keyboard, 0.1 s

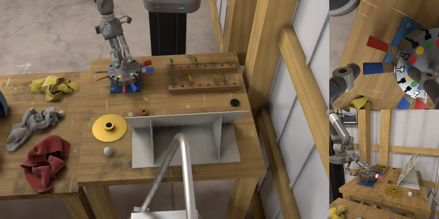R -252 1117 1256, 8 98 -16, 40 -18 -90, 79, tips 0 -52 176, 30 125 157, 0 50 178, -30 124 158. Base. Camera 1217, -2 77 63, 100 3 0

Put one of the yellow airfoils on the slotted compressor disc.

> d5 r11 s1 z4
